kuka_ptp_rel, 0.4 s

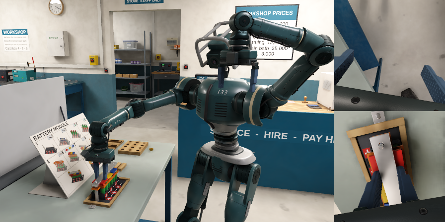R joints 78 18 -80 47 -103 87 -6, 620 -181 92, 1 0 -100, 57 -82 1, 25. L joints -8 138 44 99 -36 104 -141, 329 255 494, 0 0 -100, 0 100 0, 110. Torso joints 455. Base. Camera 1078 711 610, -67 -71 -23, -73 68 1

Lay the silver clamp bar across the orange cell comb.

R: PTP_REL {A1 -0.64, A2 2.30, A3 0.66, A4 3.78, A5 0.01, A6 -1.69, A7 1.31}
R: GRIP(36.3)
L: PTP_REL {A1 0.05, A2 -0.13, A3 -0.04, A4 0.05, A5 -0.05, A6 0.02, A7 -0.04}
